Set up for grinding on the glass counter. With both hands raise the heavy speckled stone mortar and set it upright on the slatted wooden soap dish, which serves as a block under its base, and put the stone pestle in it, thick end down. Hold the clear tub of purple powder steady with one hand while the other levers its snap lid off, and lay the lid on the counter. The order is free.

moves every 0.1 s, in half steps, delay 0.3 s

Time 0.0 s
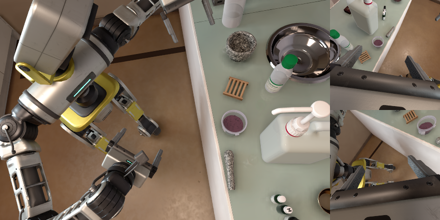C567 R461662290518566573583529453110e394666232 L503644368534568435408509461110e480666445

hold
R500504500 L500504500
R500516500e500516500 L500516500e500516500
R500532500e500532500 L500532500e500532500
R500544500e500542500 L500544500e500542500
R500550500e497548500 L500552500e497550500
R500550500e497546500 L500548500e497548500
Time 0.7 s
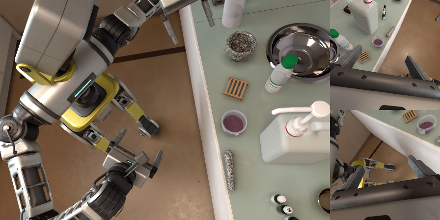C567 R461664290518566573583529453110e394667232 L503647368534568435408509461110e480667445

R500538500e500538500 L500538500e500538500
R500536500e500538500 L500538500e500538500
R500536500e500538500 L500538500e500538500
R500536500e500536500 L500534500e500534500
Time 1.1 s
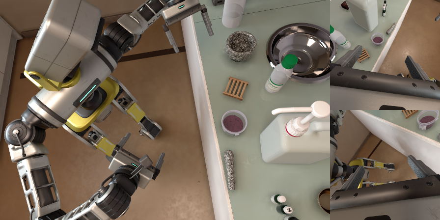C567 R461675290518566573583529453110e394677232 L503657368534568435408509461110e479678446

R500534500e500534500 L500532500e500532500
R500532500e500532500 L500532500e503532500
R500530500e503532500 L500530500e503530500
R500522500e503528500 L500522500e506522499
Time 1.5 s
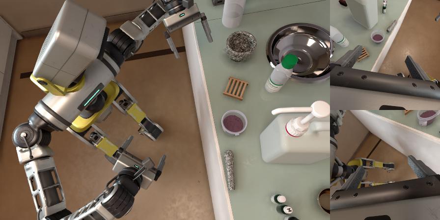C567 R461683290518566573583529453110e394686232 L503665368534568435408509461110e479686446

R500508500
hold
hold
hold
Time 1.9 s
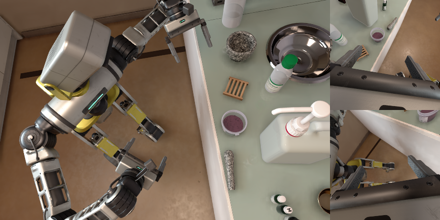C567 R461689290518566573583529453110e394693232 L503671368534568435408509461110e480692445

hold
R514510505500504497500 L504516501500508500500
R527520514499508494500 L510532503500516497500
R549534522500514490500 L520554503499526494500
R565546530500520487500 L529572502499534492500
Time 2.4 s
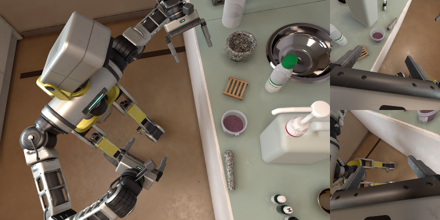C567 R461689290518566573583529453110e394693232 L503671368534568435408509461110e480692445

R576552536501524486500 L537582501499538489500
R580554537502526484500 L542582497500538487500
R582556535501526483500 L548580494499536484500
R583554536501526483500 L553578490499534484500e488514499
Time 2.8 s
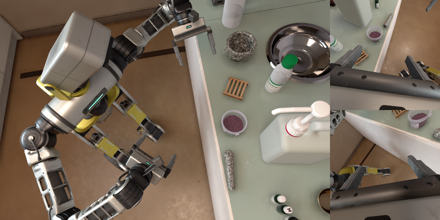C567 R471696295530564570580524444110e397697234 L507682368524566429403513479110e475704446

R583554536501526483500 L551568479504536488500e512480501
R580554534501526483500 L548554467510538490500
R571550529499524484500 L540536455516536492500
R562544528500520487500 L533520447519532495500
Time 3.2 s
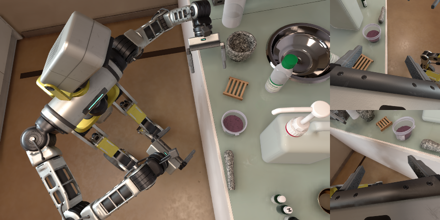C567 R490708303551559563570515430110e402704238 L518700367510564424403523507110e471712445

R559540525501520488500 L530510448521530496500
R556536523501518488500 L529506452521528496500e558334451
R554536521500518487500 L529504452520526497500e555364426
R554538521499518489500 L530508442521528499500
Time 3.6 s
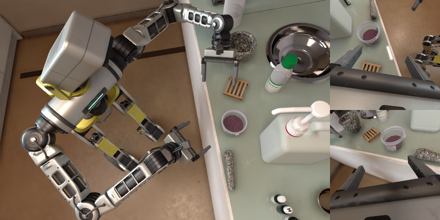C567 R505719310567552553558508419110e409710246 L526709357492572431410525536110e482693444

R562542525501520488500 L534512433527530498500
R563542526500520487500 L537516425530530498500
R548534519500516490500 L536522424528526499500
R529520512500512493500 L531524433526520500500
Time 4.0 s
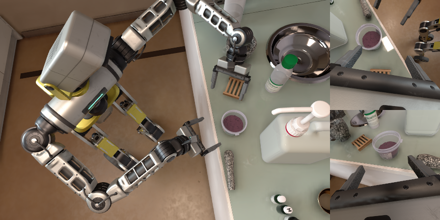C567 R518727315578546543547503412110e414716255 L533711346480582446420518558110e495662428

R514508505 L523518450518514499500
R504502501 L514512468511508499500
hold
hold
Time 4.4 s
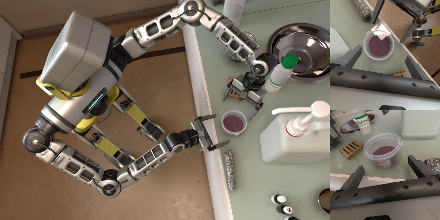C567 R528734320586539534536500407110e418723267 L541716330472591470434504575110e504654395

L502498501500500500500
hold
hold
R508504503 L497506498
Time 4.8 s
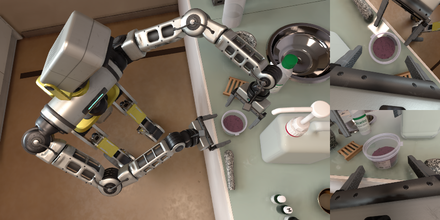C567 R529734320586539533536500407110e419723268 L542718326471593476437500578110e506655387

R517508508500500500495 L494512495
R530512513 L490518493
R539516518500500500492 L486524492
R542514517 L487528490
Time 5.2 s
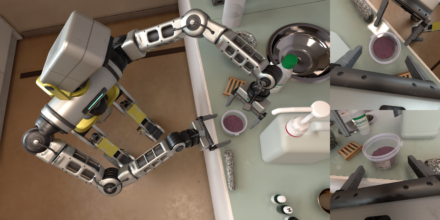C567 R530735320586539533536500407110e419723268 L542718326471593476437500578110e506655386

R539510515500500500497 L490526493
R530506510 L495524496
R520502507500500500475 L498522499
R509500505 L500522500
